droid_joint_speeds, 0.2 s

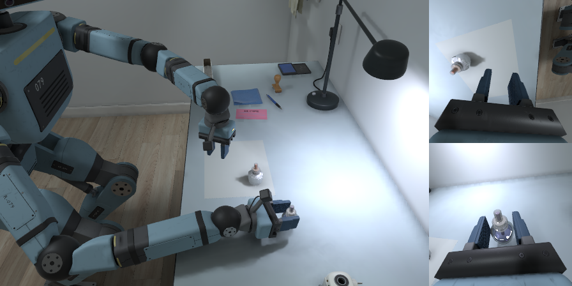R joints 36 32 -30 72 -141 13 3, 836 -379 58, 96 22 -16, 23 -97 0, 44. L joints 79 -15 -79 48 -107 93 -53, 655 -181 122, 0 0 -100, -91 41 0, 34. Torso joints 199. Camera 664 -948 739, -2 79 -61, 100 -1 -4

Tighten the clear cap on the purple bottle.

[0.23, -0.10, -0.03, -0.51, 0.05, -0.16, -0.08, 0.61, 0.00, 0.00, 0.00, 0.00, 0.00, 0.00, 0.00, 0.64, 0.000]
